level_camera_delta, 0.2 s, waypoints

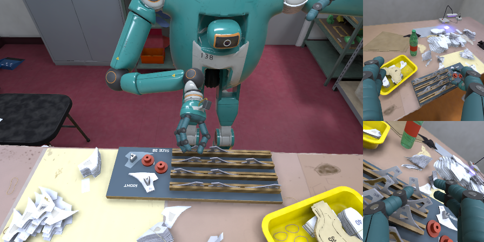R 28 568 403, -3 40 -92, -82 -53 -21, 34, tips 0 -26 146, 12 25 147, -12 25 147. L 340 220 461, -45 50 -74, -87 -7 48, 126, tips 0 75 145, 12 -74 147, -12 -74 147. Base. Camera 716, -1 74 67, 100 1 0

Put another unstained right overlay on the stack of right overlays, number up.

R511506509488499500500t500500500i500500500m500500500 L500500500
